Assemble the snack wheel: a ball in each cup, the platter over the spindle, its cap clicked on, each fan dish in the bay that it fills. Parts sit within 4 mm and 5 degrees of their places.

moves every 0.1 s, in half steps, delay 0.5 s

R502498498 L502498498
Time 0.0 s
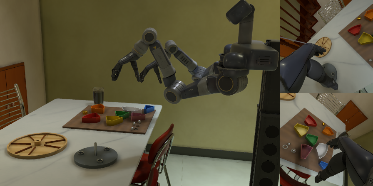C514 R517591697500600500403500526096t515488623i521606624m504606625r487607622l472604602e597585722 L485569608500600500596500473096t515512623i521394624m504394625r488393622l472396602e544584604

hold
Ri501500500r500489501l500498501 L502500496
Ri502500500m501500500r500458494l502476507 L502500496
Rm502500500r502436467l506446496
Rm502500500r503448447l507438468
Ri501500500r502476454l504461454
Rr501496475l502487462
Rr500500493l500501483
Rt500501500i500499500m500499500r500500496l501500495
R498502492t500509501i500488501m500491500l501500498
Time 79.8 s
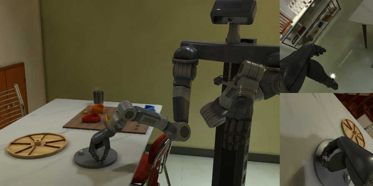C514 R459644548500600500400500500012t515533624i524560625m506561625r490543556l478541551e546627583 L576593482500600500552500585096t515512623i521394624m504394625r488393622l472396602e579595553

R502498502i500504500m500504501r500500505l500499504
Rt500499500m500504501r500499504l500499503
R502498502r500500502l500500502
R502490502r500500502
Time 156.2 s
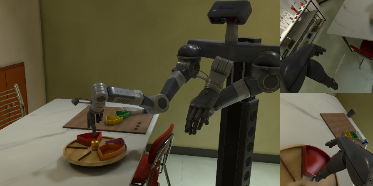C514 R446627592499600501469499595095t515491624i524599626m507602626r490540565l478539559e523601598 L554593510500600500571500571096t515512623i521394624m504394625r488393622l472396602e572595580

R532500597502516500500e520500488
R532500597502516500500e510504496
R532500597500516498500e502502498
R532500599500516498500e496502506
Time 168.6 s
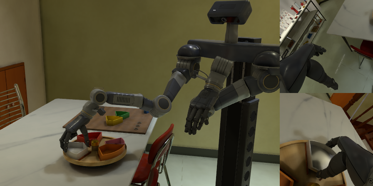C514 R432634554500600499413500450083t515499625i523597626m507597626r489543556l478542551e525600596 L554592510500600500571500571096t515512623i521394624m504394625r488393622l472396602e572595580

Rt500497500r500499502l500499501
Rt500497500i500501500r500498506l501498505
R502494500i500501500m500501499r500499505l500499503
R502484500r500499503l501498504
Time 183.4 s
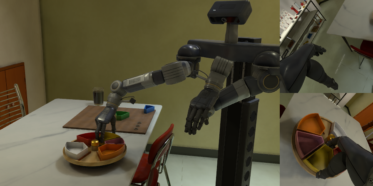C514 R462634583499600501446501416084t515498625i524597626m506597625r490542556l478542551e538556576 L554592510500600500571500571096t515512623i521394624m504394625r488393622l472396602e572595580

Rt500498500i500502500m500502500
Rt500497500i500500501m500504500
Ri500503500
hold
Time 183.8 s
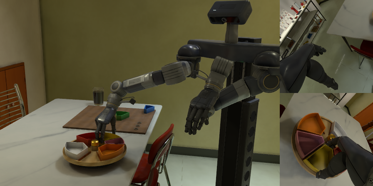C514 R462634583499600501446500416085t515497625i524597626m507597625r490542556l478542551e538556576 L554592510500600500571500571096t515512623i521394624m504394625r488393622l472396602e572595580

Ri500502500
Rt500499500m500502500r500498503l500499501
R502490502t500498500i500501500r500498506l501498505
R502478502l500499504
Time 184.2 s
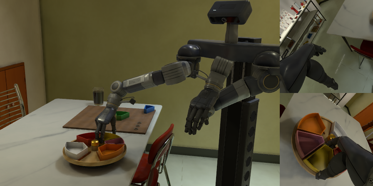C514 R463634583499600501446500416090t515494624i524599626m507600625r490542556l478542551e538556576 L554592510500600500571500571096t515512623i521394624m504394625r488393622l472396602e572595580

R502466506500502500500l500499503
R502460514500508500500r500500502l501498503
R505472532500518500500t500499500r500500502l501499503e502480502
R505486552500526500500r500500502l501499503e500484502
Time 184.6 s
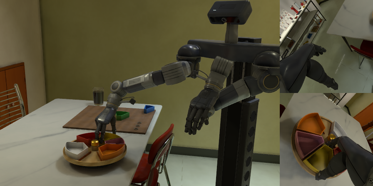C514 R463634583499600501446501416094t515493624i524601626m507602625r490541557l478541552e538556576 L554592510500600500571500571096t515512623i521394624m504394625r488393622l472396602e572595580

R505494574500538500500r500500502e498492502
R506496590500548500500r500500502e494496504
R510498598500552500500r500500502l500501501e492498504
R512500602500554500500e492498502
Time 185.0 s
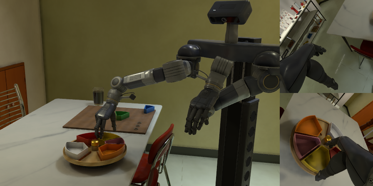C514 R463627586499600501442500419096t515492624i524603625m507603625r490540562l479539556e539551576 L554592510500600500571500571096t515512623i521394624m504394625r488393622l472396602e572595580

R516500602500554500500e488500504
R518498600500554500500e486500506
R518500600502554500500e484498506
R520500598502554500500e480498510
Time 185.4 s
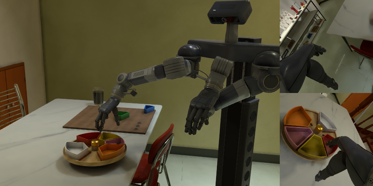C514 R464626603500600501420500441096t515491624i524603625m507603625r490540565l479538559e538550576 L554593510500600500571500571096t515512623i521394624m504394625r488393622l472396602e572595580

R524498596500554500500e478496510
R526498596500554500500e474496512
R528498596502554500500e472496514
R530500596502554500500e466494521
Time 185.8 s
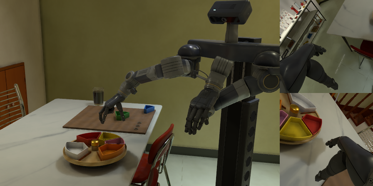C514 R467626626500600500402500479096t515491624i524603625m507603625r490540566l479539559e535549578 L554593510500600500571500571096t515512623i521394624m504394625r488393622l472396602e572595580

R532500593500554500500
R534498593500554500500
R536498593502554500500
R538498591502554500500e457482539
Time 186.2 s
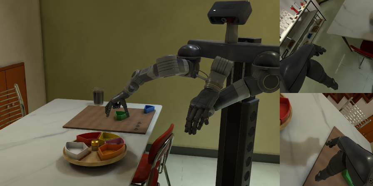C514 R472626647500600500402500521096t515491624i524603625m507603625r490540566l479539559e529548581 L554592510500600500571500571096t515512623i521394624m504394625r488393622l472396602e572595580

R540500591500554500500
R542500591500554500500
R544498589502554500500e455478555
R548498589502554500500e455474563
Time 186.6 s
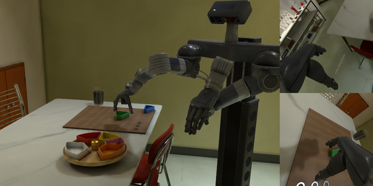C514 R479626668500600500419501559096t515491624i524603625m507603625r490540566l479539559e520547587 L554592510500600500571500571096t515512623i521394624m504394625r488393622l472396602e572595580

R550498587500554500500e455482569
R552498587500554500500e457496569
R554498587500554500500e459514565
R555502585502554500500e461536561
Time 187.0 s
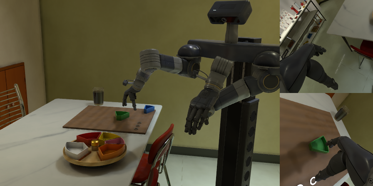C514 R488627688500600500451501587096t515491624i524603625m507603625r490540566l479539559e508543599 L554592510500600500571500571096t515512623i521394624m504394625r488393622l472396602e572595580

R555510581502552500500e463552559
R553520575500550500500e467560565
R545530561500540500500e475558556
R537536545502530500500e485554548
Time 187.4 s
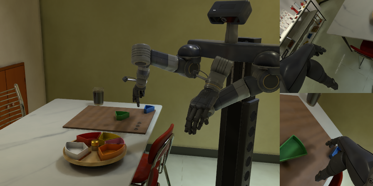C514 R499627708500600499491501600096t515491624i524603625m507603625r490540566l479539559e499541616 L554592510500600500571500571096t515512623i521394624m504394625r488393622l472396602e572595580

R522528526502518500500
R512516510500508500500
R506506502
hold
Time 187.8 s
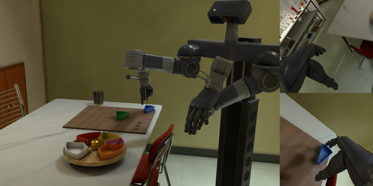C514 R510630725500600499529501596096t515491624i524603625m507603625r490540566l479539559e492553630 L553593510500600500571500571096t515512623i521394624m504394625r488393622l472396602e572595580

hold
R500504502502500502500
R500512502
R500520500
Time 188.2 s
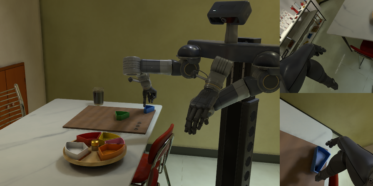C514 R514636730501600499540500592096t515491624i524603625m507603625r490540566l479539559e490558634 L553592510500600500571500571096t515512623i521394624m504394625r488393622l472396602e572595579

R502526500
R502522500
R504514500
hold
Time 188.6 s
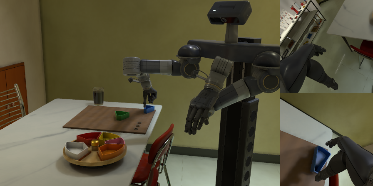C514 R514637730500600500540500592096t515491624i524603625m507603625r490540566l479539559e490559634 L554592510500600500571500571096t515512623i521394624m504394625r488393622l472396602e572595579

hold
R502498500
hold
Rt500505500i500497500m500496500
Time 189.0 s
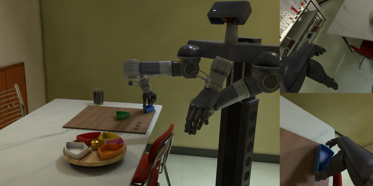C514 R513642730500600500540500592096t515491624i524603625m507603625r490540566l479539559e490563635 L553592510500600500571500571096t515512623i521394624m504394625r488393622l472396602e572595579

Rt500513500i500489500m500488500
Ri500489500m500488500
Rt500502501i500501500m499500500
Rt500507502i499499501m500499500r500500498l500500499
Rt500515502i499495501m500496500r500500497l500500497
Rt500516501i499492501m500493500l501500497
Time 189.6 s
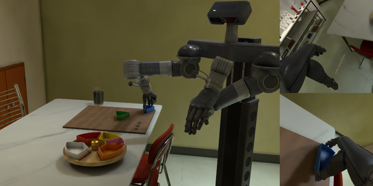C514 R514642730500600500540500592092t515494624i524600626m507601625r490540566l479539559e490563635 L553592510500600500571500571096t515512623i521394624m504394625r488393622l472396602e572595579

R502492500t501515501i500492501m500492500r500500497
R502484500t501515501i500491501m500491500r500500497l501501498e500486500
R504474500l500500498
R506468500r500500497l500500498
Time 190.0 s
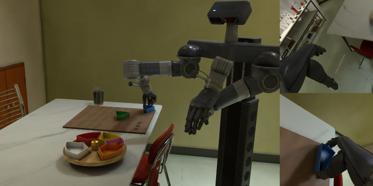C514 R514642730500600500540500592086t515497625i524598626m506598625r490540565l479539559e490563635 L553592510500600500571500571096t515512623i521394624m504394625r488393622l472396602e572595579

R504472500t500515501l500500498
R502480500r500501497l500501498
hold
R502496500
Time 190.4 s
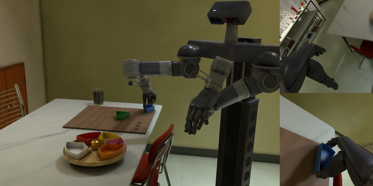C514 R513640730500600500540500592083t515499625i524597625m506598625r490540561l479540556e490560635 L553592510500600499571500571096t515512623i521394624m504394625r488393622l472396602e572595579

Rr499501498l500501498
hold
hold
hold
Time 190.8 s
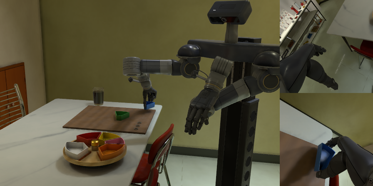C514 R514635730500600500540500592083t515499625i524597625m506597625r491541558l479540553e490558634 L554592510500600500571500571096t515512623i521394624m504394625r488393622l472396602e572595579

Rr500502499
R504500498
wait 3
R498488492500498500500
R492476480500494500500
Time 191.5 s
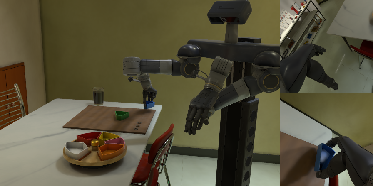C514 R514635730500600500540500592083t515499625i524597625m506597625r490543556l478542551e490558634 L553592510500600500571500571096t515512623i521394624m504394625r488393622l472396602e572595579

R483460460500488500500e513464450
R475448440500482500500
R465450425500478500500
R459462415500476500500e548474403
R456478409498474500500e556476405
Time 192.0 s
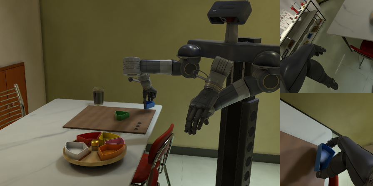C514 R513633729500600500539500592083t515499625i524597625m506597625r490543555l478541551e491557630 L553592511500600499571500571096t515512623i521394624m504394625r488393622l472396602e572595579

R456490409498474500500e560490411
R456496411500474500500e565500417
R456498411500472500500e567502427
R456500409498472500500e569504433
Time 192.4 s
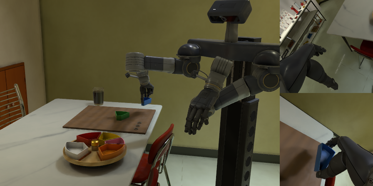C514 R506623715500600501525499597083t515499625i524597625m506597625r490543555l478541551e499548612 L554593510500600500571500571096t515512623i521394624m504394625r488393622l472396602e573595580

R456500409498474500500e569506441
R454498409500474500500e571508447
R454498409500474502500e567506459
R454498409498474502500e561510465
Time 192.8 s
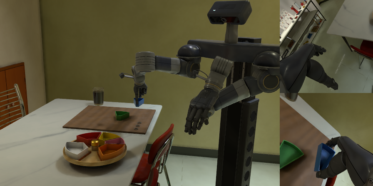C514 R495621694500600501505499600083t515499625i524597625m506597625r490543555l478541551e513547593 L553592510500600499571500571096t515512623i521394624m504394625r488393622l472396602e572595580

R454498409498474500500e554508473
R456498411500472500500e552506477
R456500411500472500500e546508481
R454498409498474500500e534506487
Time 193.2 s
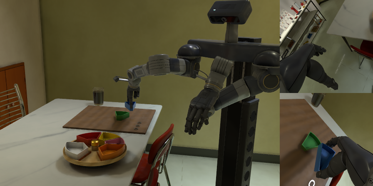C514 R484621674500600501484499599083t515499625i524597625m506597625r490543555l478541551e528549581 L553593510500600499571500571096t515512623i521394624m504394625r488393622l472396602e572596580

R456498409498474500500e526508492
R456498409500474500500e524510492
R454498411500474500500e518508494
R454498411498474500500e510510496
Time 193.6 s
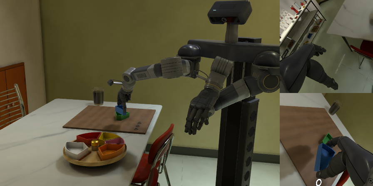C514 R473621653500600501464499593083t515499625i524597625m506597625r490543555l478541551e540551576 L554593510500600500571500571096t515512623i521394624m504394625r488393622l472396602e572596580

R454498409498472500500e504508498
R456498409500472502500e498508500
R456498411500474502500e496510500
R456496409500474500500e488510502
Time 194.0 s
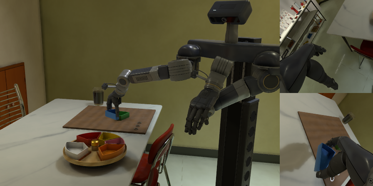C514 R463621633500600501446500584083t515499625i524597625m506597625r490543555l478541551e545552574 L554592510500600500571500571096t515512623i521394624m504394625r488393622l472396602e572595580

R454498409498474500500e482510504
R454500411498474500500e478510506
R454498413500474502500e470508509
R456498413500474502500e468508511
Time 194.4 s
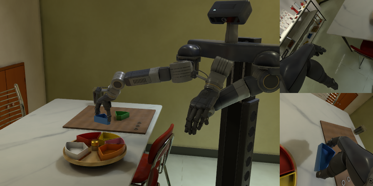C514 R452621612500600501430500571083t515499625i524597625m506597625r490543555l478541551e546554574 L554593510500600500571500571096t515512623i521394624m504394625r488393622l472396602e572595580

R461498417498476500500
R469500435498480500500t500514501i499491502
R477504452498484502500
R488508472
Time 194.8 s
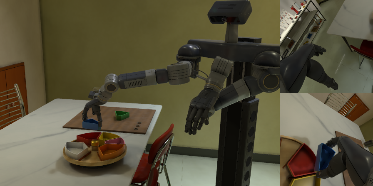C514 R441621592500600501417500555083t515499625i524597625m506597625r490543555l478541551e540556575 L554593510500600500571500571096t515512623i521394624m504394625r488393622l472396602e572595580

R496510488500496500500
hold
hold
R504498500
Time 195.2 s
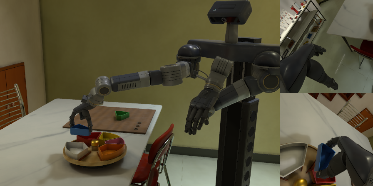C514 R432622575500600501409500541084t515499625i524597626m506597625r490543555l478541551e534559578 L554593510500600500571500571096t515512623i521394624m504394625r488393622l472396602e572595580

hold
hold
R500502500498500502500
R500510500
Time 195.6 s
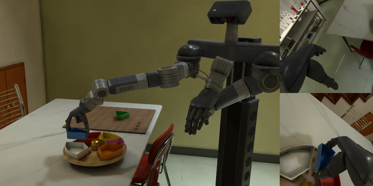C514 R431624573500600501407500538084t515498625i524597626m506597625r490543555l478541551e533560578 L554592510500600500571500571096t515512623i521394624m504394625r488393622l472396602e572595580

R502522502498500502500
R502530502e492516502
R502534500e490520504
R502532500e490520504
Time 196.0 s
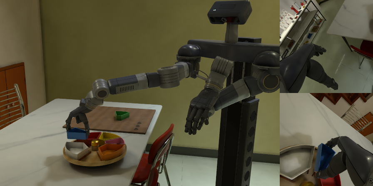C514 R431624572500600500407500538084t515498625i524597626m506597625r490543555l478541551e533561578 L554592510500600500571500571096t515512623i521394624m504394625r488393622l472396602e572595580

R502524502
R502514502
hold
hold
